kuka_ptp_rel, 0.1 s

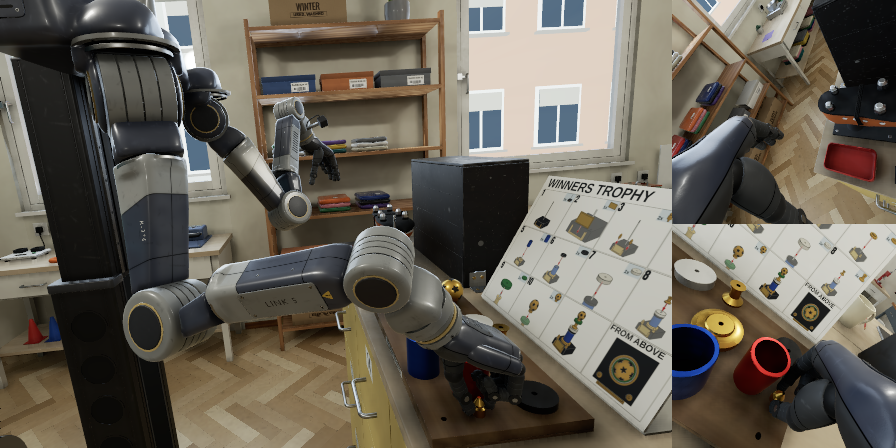R joints 62 17 -34 88 33 -70 -32, 485 -374 37, 5 7 -100, 100 6 5, 2, tips 15 35 125, 16 61 126, 7 43 74, -10 41 66, -22 39 60. L joints 8 39 34 123 -24 -116 -17, 374 429 261, 0 0 -100, -72 -69 0, 96, tips 15 12 123, 21 -106 124, 4 -106 125, -13 -107 122, -28 -104 102. Torso joints 710. Base. Camera 287 -770 361, 9 98 -20, 99 -11 -7

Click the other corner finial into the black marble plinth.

R: GRIP(0.4)
R: SET_thumb({thumb_x 1.0, thumb_y 5.8, thumb_z -2.4})
R: SET_index({index_x 1.4, index_y -5.2, index_z -2.0})
R: SET_middle({middle_x 0.0, middle_y 0.0, middle_z -1.5})
R: SET_ring({ring_x 0.0, ring_y 0.0, ring_z -1.0})
R: SET_little({little_x 0.5, little_y 0.0, little_z -1.0})
